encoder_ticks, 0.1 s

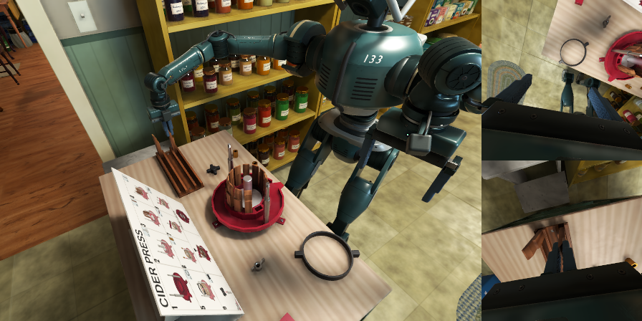R joints 90 64 -103 70 -86 78 -75, 499 -492 873, 0 -1 -100, -98 17 0, 6. L joints 113 59 -89 109 -71 106 -127, 401 269 1096, -1 0 -100, 0 -100 0, 110. Torso joints 370. Base. Camera 828 327 1438, -49 -57 -66, -74 67 -4
3075,2774,877,2840,1072,2937,1199,6,3338,2719,1037,3284,1241,3257,599,110,370,0,0,2048

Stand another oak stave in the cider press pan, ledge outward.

3109,2781,889,2861,1068,2981,1225,0,3338,2720,1037,3284,1241,3257,598,110,370,0,0,2048
